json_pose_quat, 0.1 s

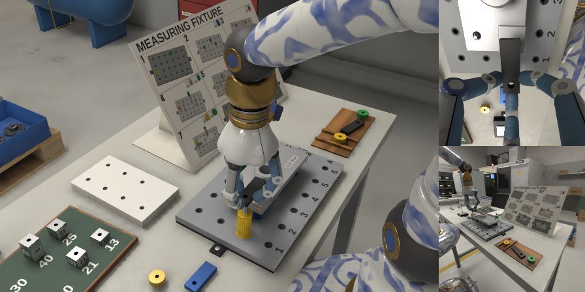R 331 -4 114, 0 1 -100, -87 49 1, 22, tips 0 -20 146, 16 8 146, -16 9 146. Base. Camera 85 442 593, 45 -67 -60, -83 -55 -1
{"arm": {"position": [0.331, -0.004, 0.114], "rotation": [0.001, -0.505, 0.863, 0.004], "gripper": 0.022, "thumb": [0.000, -0.020, 0.146], "index": [0.016, 0.008, 0.146], "middle": [-0.016, 0.009, 0.146]}, "base": [0.000, 0.000, 0.000]}

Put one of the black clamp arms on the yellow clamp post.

{"arm": {"position": [0.332, -0.004, 0.109], "rotation": [0.000, -0.502, 0.865, 0.003], "gripper": 0.007, "thumb": [0.000, -0.011, 0.142], "index": [0.005, 0.000, 0.140], "middle": [-0.007, 0.002, 0.141]}}
